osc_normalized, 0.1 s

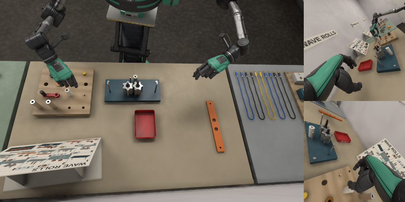R 514 -199 152, 6 7 -100, 64 76 9, 23, tips 15 20 124, 15 73 125, 6 44 74, -10 40 66, -22 39 59. L 403 400 215, 32 -38 -87, -55 67 -50, 53, tips 15 -13 124, 24 -81 126, 7 -80 126, -10 -40 66, -22 -39 60. Base. Camera 891 160 924, -41 3 -91, -13 99 9

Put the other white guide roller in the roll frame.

[0.028, -0.067, -0.037, 0.000, 0.002, -0.008, 0.51, 0.000, 0.000, 0.000, 0.000, 0.000, 0.000, 0.000, 0.000, 0.000, 0.000, 0.000, 0.000, 0.000, 0.000, 0.000, 0.000, 0.000, 0.000, 0.000, 0.000, 0.000, -0.11, 0.000, 0.000, 0.000, 0.000, 0.000, 0.000, 0.000, 0.000, 0.000, 0.000, 0.000, 0.000, 0.000, 0.000, 0.000, 0.000, 0.000, 0.000]
